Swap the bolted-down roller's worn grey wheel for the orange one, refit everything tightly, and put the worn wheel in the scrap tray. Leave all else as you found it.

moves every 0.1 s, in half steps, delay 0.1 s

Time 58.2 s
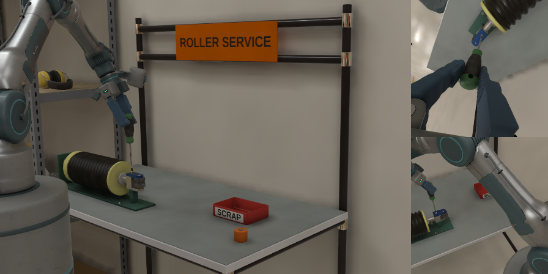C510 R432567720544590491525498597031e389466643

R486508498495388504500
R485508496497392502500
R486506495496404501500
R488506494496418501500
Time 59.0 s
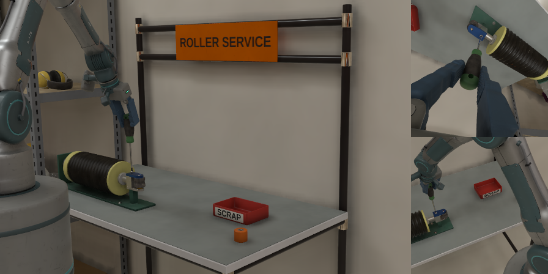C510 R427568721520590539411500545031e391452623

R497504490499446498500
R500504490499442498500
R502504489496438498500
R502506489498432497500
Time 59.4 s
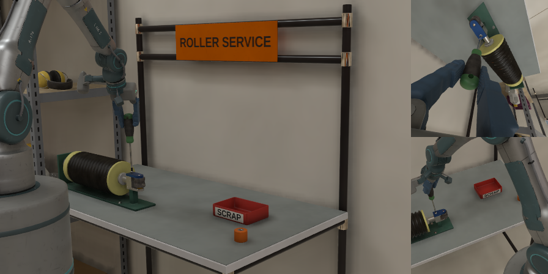C510 R426568720502590544400500505031e396451621

R503506488498418497500
R505506486499404498500
R509506488499396498500
R509506488500392497500
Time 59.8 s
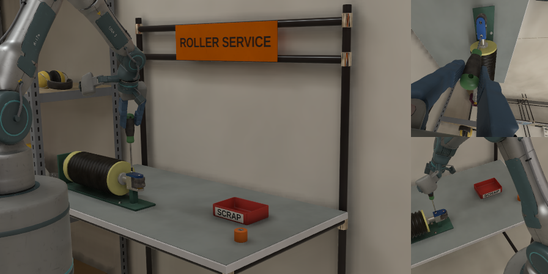C510 R426568718477590538414500449031e404455624

R510506490502390496500
R510506490502388496500
R512506493502388496500
R514506495503390498500
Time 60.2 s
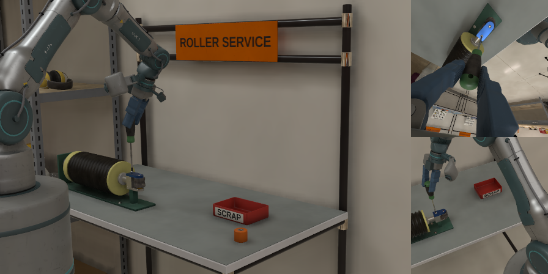C510 R429568715457590510477500403031e413467635

R514506495503396498500
R512506496503408498500
R508504494503434498500
R506504491500458497500
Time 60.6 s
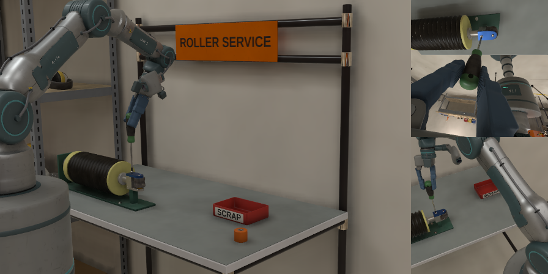C510 R432567715461590479549501413031e415482647

R503504490500480497500
hold
hold
hold
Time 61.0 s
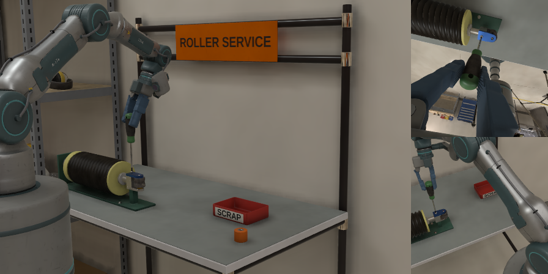C510 R432568714466590474565503424031e414483648

R499494496496504498500
R498486494498512497500
R494482492499540498500
R491484492500570500500
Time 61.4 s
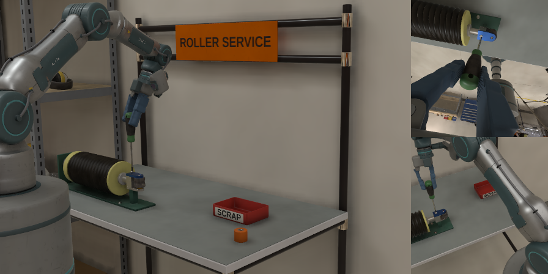C510 R432566714465590475560501420031e414483648

R488488494501596502500
R486492498501610502500
R484494502501616502500
R485496506500618500500
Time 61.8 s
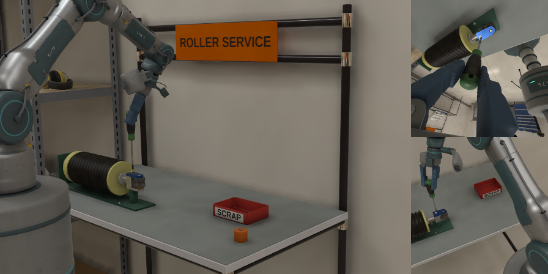C510 R430565714457590504492501400031e413470637

R489496508500618500500
R493496510501616502500
R496494511501612502500
R497494512500606500500
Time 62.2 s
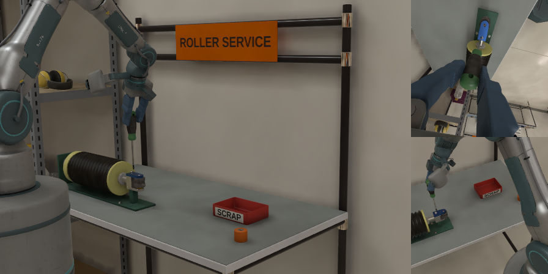C510 R428565716475590535419501441031e406456624

R498494511500592500500
R498496511503578500500
R502496509503570500500
R503496508503564500500
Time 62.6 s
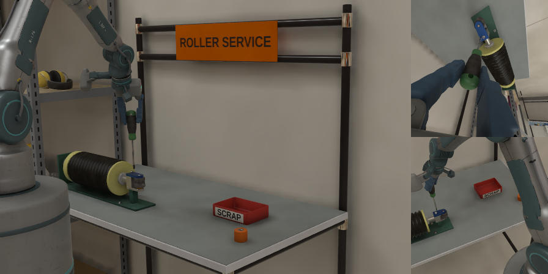C510 R428565719502590543400501502031e397451620

R502494506501560502500
R502496506501560502500
R504496505500560500500
R508498504500566500500
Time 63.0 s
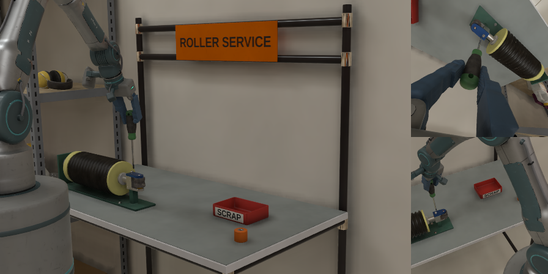C510 R429565720520590538411500546031e392451621

R510498503500572500500
R512498503500582500500
R516496501500600500500
R520498497502614499500
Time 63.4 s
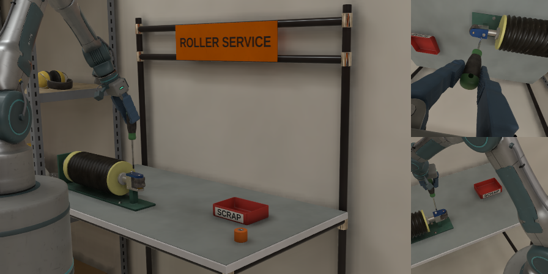C510 R432565721537591521449501586031e389454628

R521498494500618497500
R520498490499618498500
R518498487500618500500
R514498485500614500500
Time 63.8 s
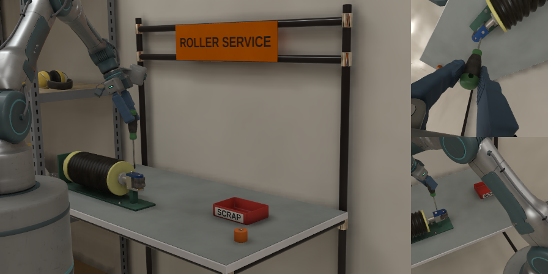C510 R435565721540590485533501595031e390466642

R512498483500606500500
R508498484499586498500
R505498486499558498500
R500498490500532500500
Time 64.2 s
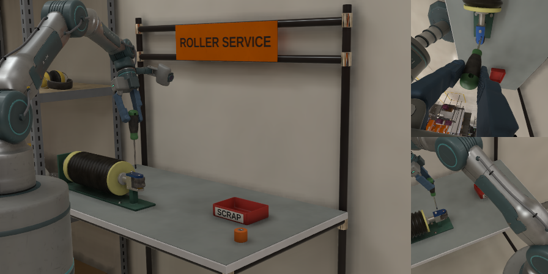C510 R438565718522590463586500551031e398480652

hold
hold
hold
hold
hold
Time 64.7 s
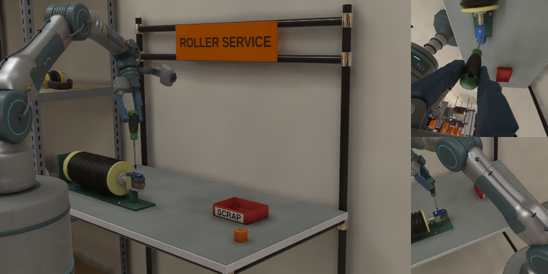C510 R438565717518590461590501543031e400482654

R487500502
R476506505
R480510503
R492512499501498502500
R496510495501482502500
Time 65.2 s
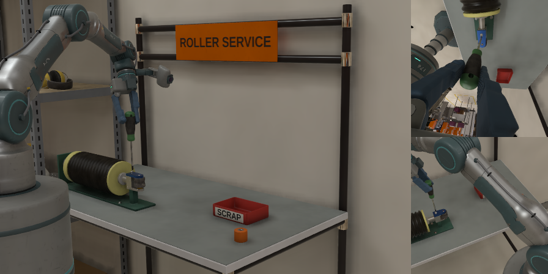C510 R434566719518590461590500543031e398483654

R495508494500462500500
R492504496500430500500
R490506500498406501500
R490506503496392501500
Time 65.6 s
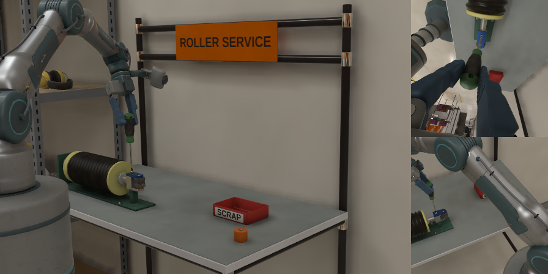C510 R434567719529591469575499567031e394477651

R490506503494390502500
R490508503495388504500
R488508501495388504500
R484508499497390502500
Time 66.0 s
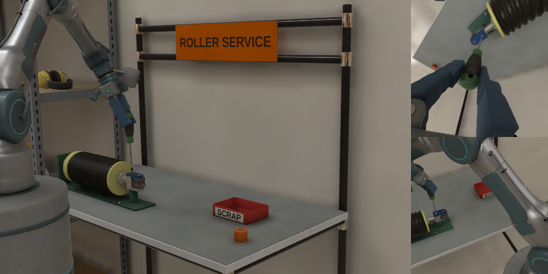C510 R432567721544590499504499600031e388463639

R483508498496392501500
R485508496496404501500
R486506495497418502500
R491506494497430502500
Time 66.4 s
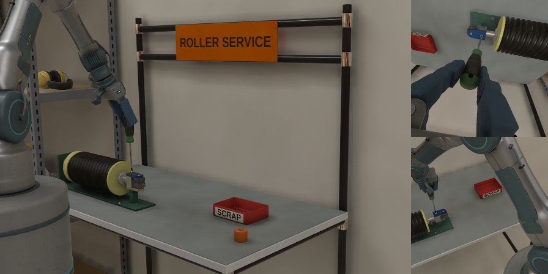C510 R429567722536590527439501579031e389454628

R492506493498436501500
R494506492498440501500
R496506491499444498500
R496506491499444498500
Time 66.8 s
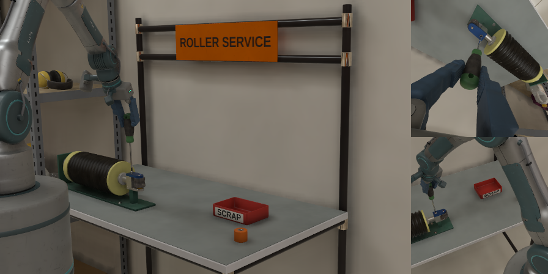C510 R427568721517590539408501539031e392452623

R498506491499440498500
R500506490497436500500
R502506489497426500500
R503506488498410497500
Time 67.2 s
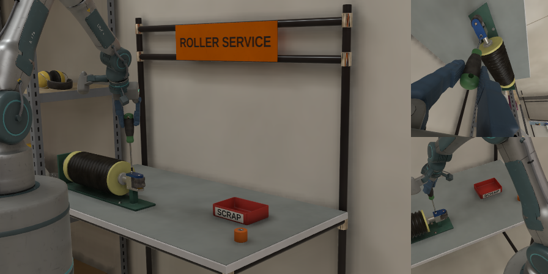C510 R426568720496590543400500491031e397452622

R505506486499398498500
R506506485500392497500
R506506485500392497500
R508506484500398497500
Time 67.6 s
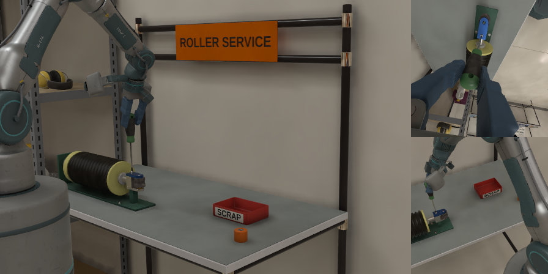C510 R427567717469590530430500428031e407459627

R506506485500412497500
R504506485502438496500
R500506487500464497500
R500506490500484497500
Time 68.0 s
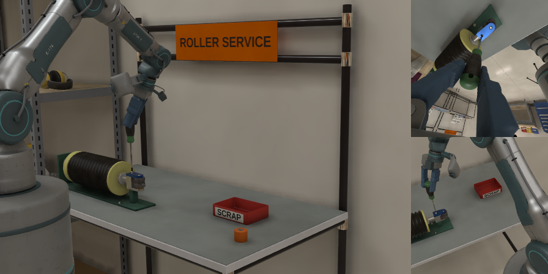C510 R428567714457590507485501401031e413468635

hold
hold
hold
R499500496496500498500
R499492496
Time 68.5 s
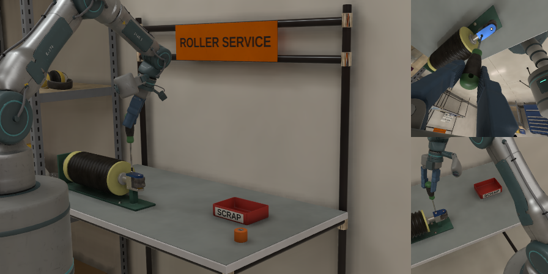C510 R428567714457590506492502400031e413468635

R499478496
R500464493
R500458487498500494500
R501466482499502488500
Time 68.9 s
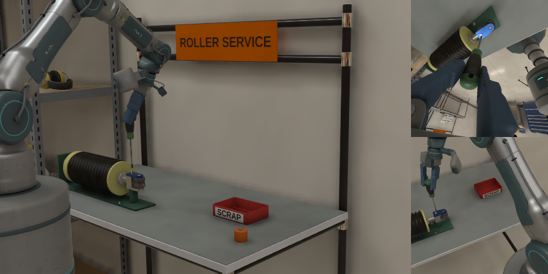C510 R429563713458591504492501400031e412467634

R506484468498504477500
R511506454496508468500
R517528442495510456500
R522544436493512450500
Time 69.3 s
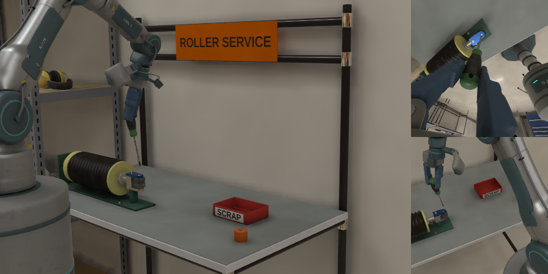C510 R431562706476597504488501401031e406459628

R524554435490512447500
R526560438488512447500
R531568442486512448500
R537574442487512450500
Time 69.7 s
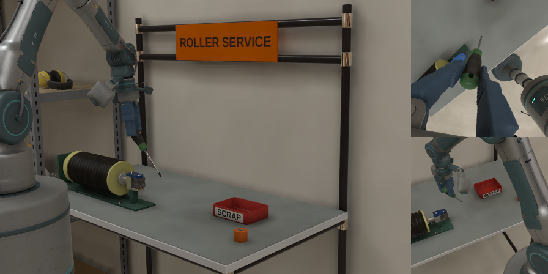C510 R437574693513599498479501402031e398453623

R542580443486512451500
R548584444484512449500
R555590444482512449500
R561592442482512449500
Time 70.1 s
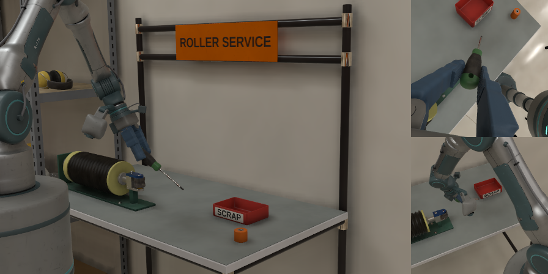C510 R447592682547587485470500405031e397459632

R567594442481512452500
R571592444482512453500
R566586451484510459500
R556580458485508466500
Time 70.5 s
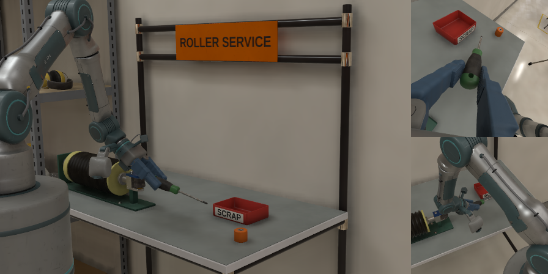C510 R461611671571564471462500408031e402479651

R542568469489504476500
R527558480494502485500
R513546488497502492500
R504540492
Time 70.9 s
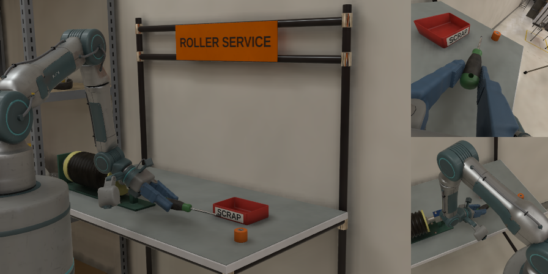C510 R469625666578551464459500409031e408500661

R500532497
R499526498
R499520498
R499512498
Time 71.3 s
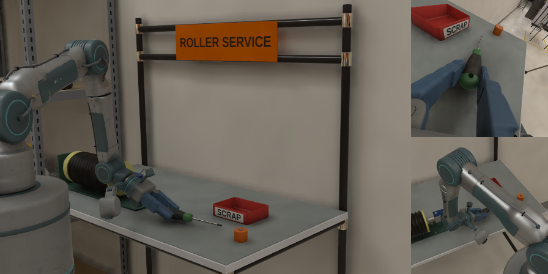C510 R469632666578550464458500409031e409508663

R499504498
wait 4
R499498498
hold
hold
hold
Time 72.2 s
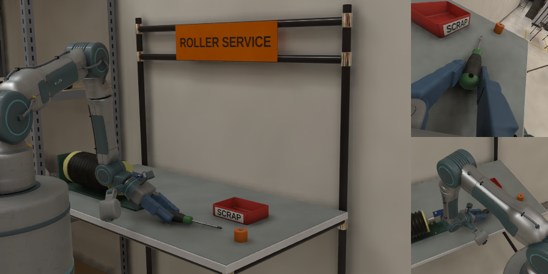C510 R469634666578550464458500409031e409510664

R499496498502500499519
hold
hold
R499498498
hold
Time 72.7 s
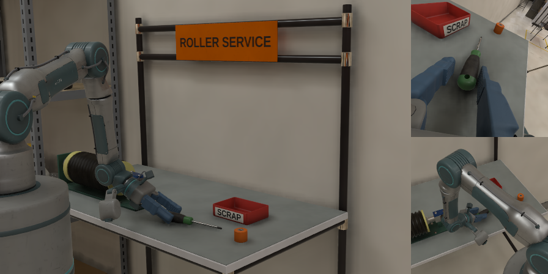C510 R469634666579550464458500409050e409509664

hold
hold
R499498496
R498498494
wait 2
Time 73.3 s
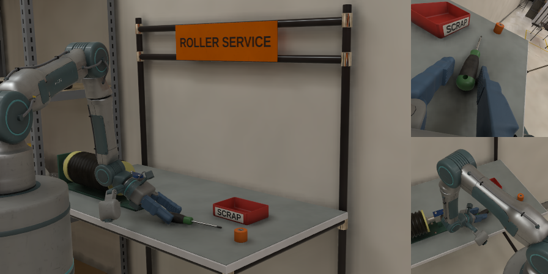C510 R469634665579550464458500409050e409510664

hold
R499492498500500500494
R499482498
R499468498
R498456501
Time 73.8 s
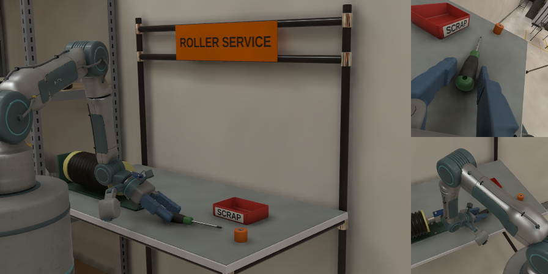C510 R469632665579550464458500409044e409508663

R490446510502504506500
R478438521504506515500
R466432541509510526500
R452428556514516535500
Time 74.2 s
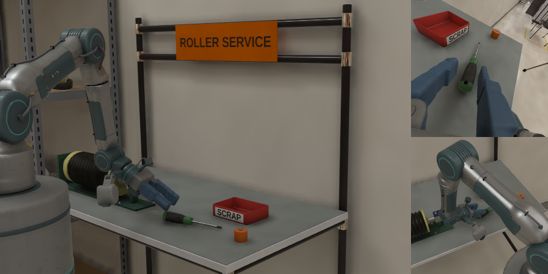C510 R466622668575555463457499410044e407497660

R444428569517518540500
R439432576520520543500
R436442578522520546500
R434452579523520548500
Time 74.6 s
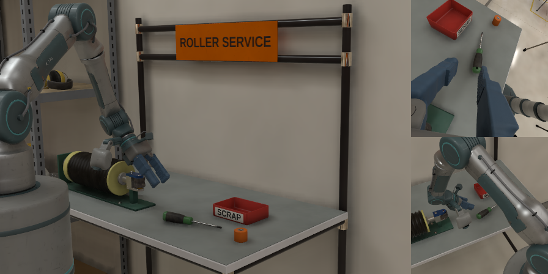C510 R455608681553576463447496415044e403481652

R434466579524520545500
R436478578525520544500
R439490576524520542500
R443496570524518539500
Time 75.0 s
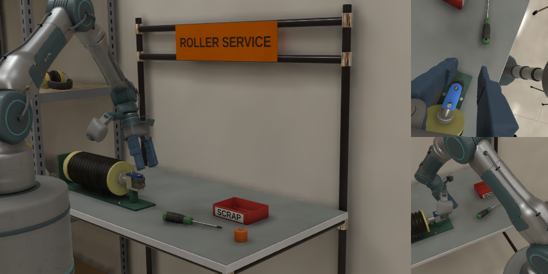C510 R441600697520594471438490422044e404477648

R450500560522516533500
R460500547519512526500
R473500530513508518500
R485500516508506511500
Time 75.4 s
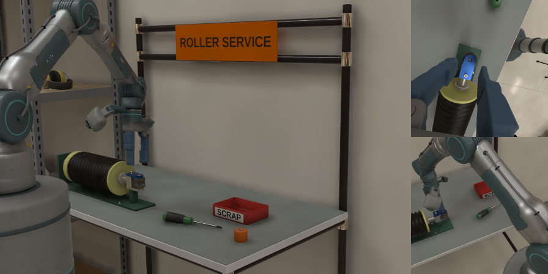C510 R431600710495599485432485428044e406479649

R493498508505504506500
hold
hold
hold
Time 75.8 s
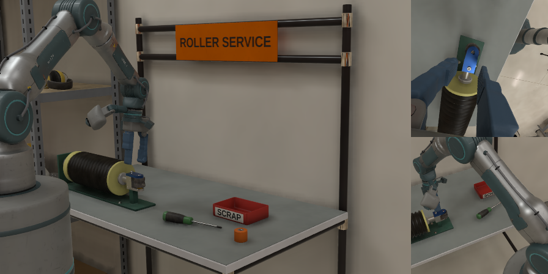C510 R429600713489599489431484429044e407479649

hold
R500508497
R500518497
R500528497500498500500
R500534500
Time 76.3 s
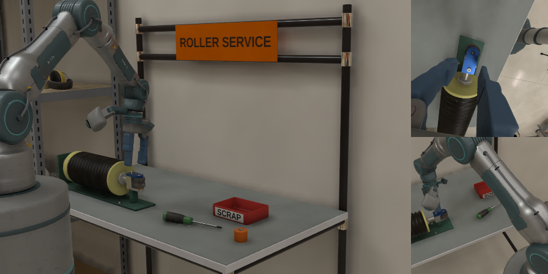C510 R429602713489599489431484429044e407480649

R499532498
R499526498
R500516497
R500510497
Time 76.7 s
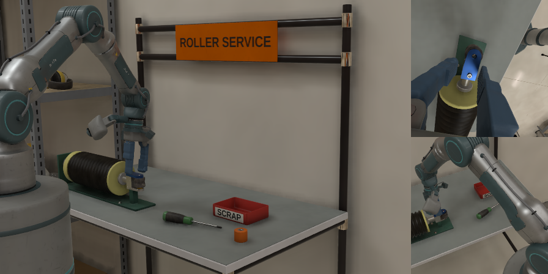C510 R429609713489599488432484429044e408484652

hold
hold
hold
R499498498500500500484
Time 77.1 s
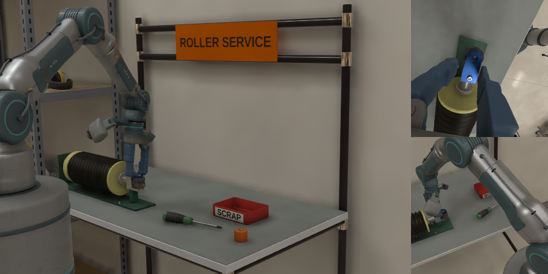C510 R429611713489599488432484429044e409485652

hold
hold
hold
hold
